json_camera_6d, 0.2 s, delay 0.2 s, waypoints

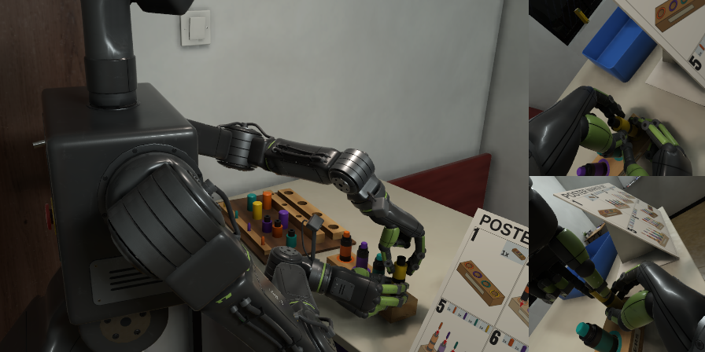R 254 214 1087, 84 11 53, 48 32 -82, 17, tips 16 30 124, 24 62 126, 6 62 126, -10 43 56, -22 42 51. L 258 174 1075, -1 93 36, -99 5 -16, 17, tips 15 -32 124, 24 -64 125, 6 -64 125, -10 -40 62, -21 -39 56. Base. Camera 1405, 2 -93 -36
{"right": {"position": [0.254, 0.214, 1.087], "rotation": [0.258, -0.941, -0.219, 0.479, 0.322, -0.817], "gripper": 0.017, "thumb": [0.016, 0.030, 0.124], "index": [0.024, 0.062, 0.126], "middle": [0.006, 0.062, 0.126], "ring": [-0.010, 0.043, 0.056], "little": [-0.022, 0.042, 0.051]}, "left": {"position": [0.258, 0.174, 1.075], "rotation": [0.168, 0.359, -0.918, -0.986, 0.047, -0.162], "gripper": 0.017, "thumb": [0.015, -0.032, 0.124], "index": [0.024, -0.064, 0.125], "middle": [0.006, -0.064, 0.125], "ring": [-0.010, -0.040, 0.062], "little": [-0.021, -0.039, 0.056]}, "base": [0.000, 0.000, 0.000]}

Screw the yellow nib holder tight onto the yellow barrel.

{"right": {"position": [0.254, 0.214, 1.086], "rotation": [0.257, -0.942, -0.214, 0.487, 0.318, -0.813], "gripper": 0.002, "thumb": [0.019, 0.060, 0.111], "index": [0.021, 0.045, 0.119], "middle": [0.005, 0.048, 0.119], "ring": [-0.010, 0.043, 0.056], "little": [-0.021, 0.040, 0.052]}, "left": {"position": [0.257, 0.173, 1.074], "rotation": [0.168, 0.357, -0.919, -0.986, 0.046, -0.162], "gripper": 0.003, "thumb": [0.017, -0.046, 0.119], "index": [0.023, -0.056, 0.123], "middle": [0.005, -0.057, 0.123], "ring": [-0.010, -0.041, 0.058], "little": [-0.021, -0.040, 0.052]}, "base": [0.000, 0.001, 0.001]}
